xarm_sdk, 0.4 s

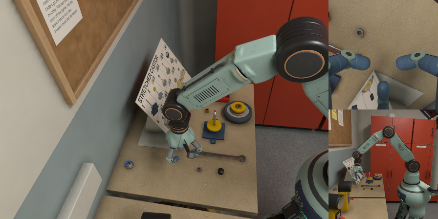R 467 -203 103, 0 -1 -100, 94 -33 0, 40, tips 0 -28 133, 24 14 133, -24 14 133. Base. Camera 522 332 886, -2 -70 -71, -98 14 -11
arm.set_servo_cartesian([466.7, -203.2, 102.9, 179.9, 0.5, 70.7])
arm.set_gripper_position(238)
arm.move_thumb(0.0, -28.1, 132.6)
arm.move_index(24.1, 13.9, 132.8)
arm.move_middle(-24.0, 14.0, 132.8)
base.move(0.0, 0.0, 0.0)

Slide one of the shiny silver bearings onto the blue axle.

arm.set_servo_cartesian([564.4, -236.3, 86.1, 179.6, 0.1, 70.0])
arm.set_gripper_position(239)
arm.move_thumb(0.0, -27.4, 131.9)
arm.move_index(24.3, 13.9, 132.9)
arm.move_middle(-24.3, 14.1, 132.9)
base.move(-0.1, -0.1, 0.0)
